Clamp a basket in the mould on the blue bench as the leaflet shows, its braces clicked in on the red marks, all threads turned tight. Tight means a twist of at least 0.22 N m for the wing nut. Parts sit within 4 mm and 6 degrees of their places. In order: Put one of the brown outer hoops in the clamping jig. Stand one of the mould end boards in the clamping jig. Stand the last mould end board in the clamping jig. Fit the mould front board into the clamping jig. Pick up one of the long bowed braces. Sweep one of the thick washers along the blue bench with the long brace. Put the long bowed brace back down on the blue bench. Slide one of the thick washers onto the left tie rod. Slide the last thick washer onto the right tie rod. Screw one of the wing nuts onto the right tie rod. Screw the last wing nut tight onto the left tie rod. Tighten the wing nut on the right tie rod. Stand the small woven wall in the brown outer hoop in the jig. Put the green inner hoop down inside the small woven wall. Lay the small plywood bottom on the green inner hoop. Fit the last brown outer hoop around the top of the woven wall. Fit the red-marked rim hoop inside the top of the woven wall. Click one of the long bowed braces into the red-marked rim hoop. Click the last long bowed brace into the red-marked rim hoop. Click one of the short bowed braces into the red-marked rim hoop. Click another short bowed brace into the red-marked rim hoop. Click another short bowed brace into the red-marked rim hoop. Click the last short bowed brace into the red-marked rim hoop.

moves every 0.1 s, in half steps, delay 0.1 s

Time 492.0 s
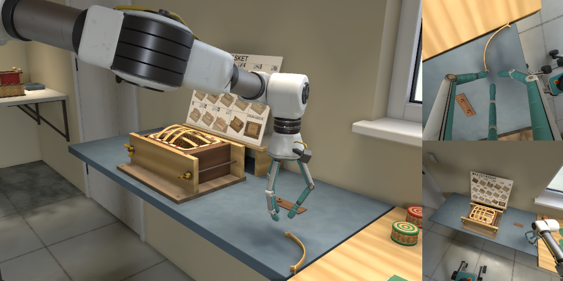C516 R543604447499600500401499516029t500479700i518510700m482511700e479505386

R548536407502488499500
R528520441
R509506476499496498500
hold
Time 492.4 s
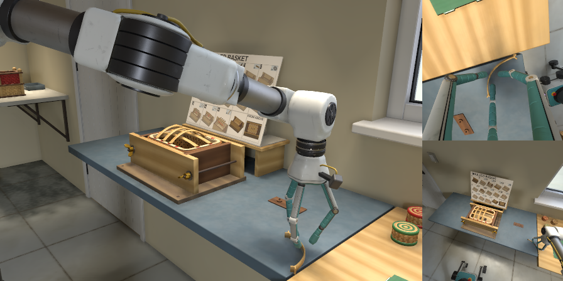C516 R551610433499600501400499509029t500479700i518510700m482511700e478507384

hold
hold
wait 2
R496496501
hold
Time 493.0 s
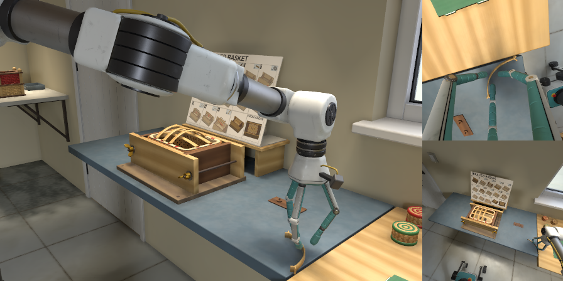C516 R552610432500600500400500508029t500479700i518510700m482511700e478507384

R496496501
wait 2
R497520500500502500500
R497542497
R497542497
hold
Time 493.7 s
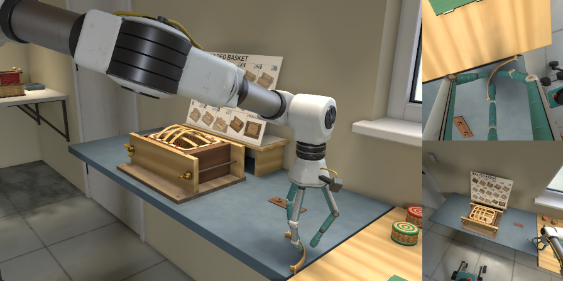C516 R552613432500600500400500509029t500479700i518510700m482511700e478508385

hold
hold
R496496501
hold
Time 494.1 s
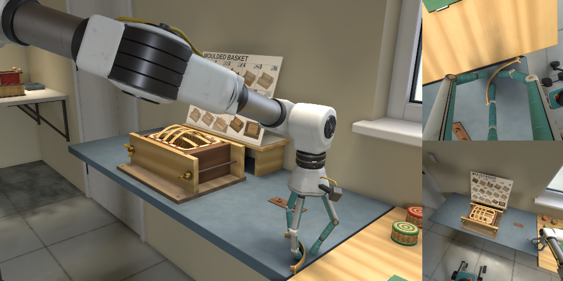C516 R552617432500600500400500509029t500479700i518510700m482511700e478510386

Rt500505500i495497500m505497500
hold
Rt500505500i495498500m505497500
Rt500505500i495497500m505497500
Rt500505500i495497500m505497500
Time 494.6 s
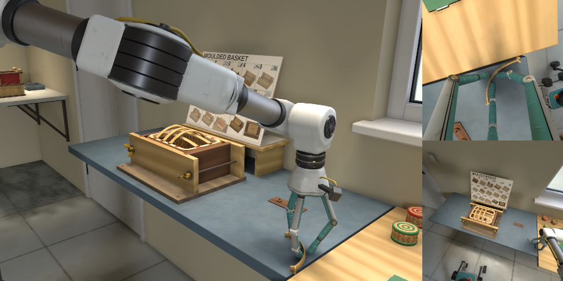C516 R552617432500600500400500509018t500485700i513508700m487508700e478510386

Rt500505500i495497500m505497500
Rt500505500i495497500m505497500
Rt500501500i495497500m505497500
Ri495497499m505496499
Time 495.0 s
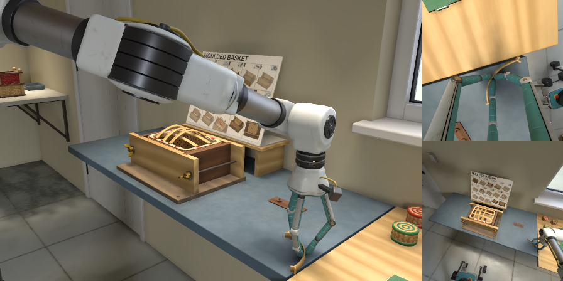C516 R552617432500600500400500509007t500489700i508505700m492505700e478510386

Rt500503499i498498499m503498499
Rt500508497i494496496m507495496
Rt500512496i490493495m511493495
Rm510493495
